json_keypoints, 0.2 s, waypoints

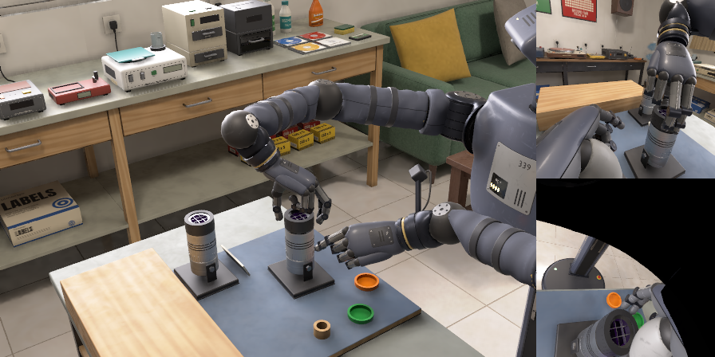R 534 -143 171, -1 2 -100, -85 53 2, 67, tips 15 5 125, 24 88 126, 7 88 125, -10 40 66, -21 39 60. L 493 -40 146, 10 -72 -68, -98 5 -19, 58, tips 15 3 124, 15 -97 126, 6 -44 74, -10 -41 66, -21 -39 60. Camera 987 809 814, -33 -82 -47, -92 40 -5
{"right": {"points": [535.3, -144.7, 291.1, 571.4, -165.8, 170.5, 497.4, -119.3, 171.8], "thumb": [15.2, 5.5, 124.5], "index": [24.1, 87.9, 125.8], "middle": [6.6, 87.9, 125.3], "ring": [-9.7, 40.2, 66.0], "little": [-21.0, 39.0, 59.9]}, "left": {"points": [480.9, 46.7, 227.9, 454.3, -38.2, 138.3, 531.2, -41.9, 153.3], "thumb": [15.1, 3.2, 124.5], "index": [15.1, -96.8, 125.5], "middle": [6.1, -43.7, 74.2], "ring": [-9.9, -40.6, 66.3], "little": [-21.4, -38.7, 59.7]}}

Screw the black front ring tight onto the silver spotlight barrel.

{"right": {"points": [534.8, -145.2, 291.1, 571.3, -167.5, 170.7, 497.0, -121.2, 171.4], "thumb": [15.4, 5.7, 124.5], "index": [24.0, 88.6, 125.7], "middle": [6.7, 87.8, 125.3], "ring": [-9.8, 40.2, 66.0], "little": [-20.7, 39.0, 60.1]}, "left": {"points": [480.4, 45.4, 228.3, 453.9, -39.4, 138.6, 530.8, -43.0, 153.6], "thumb": [15.2, 3.7, 124.4], "index": [15.2, -96.9, 125.5], "middle": [6.1, -43.7, 74.1], "little": [-21.2, -38.7, 59.7]}}
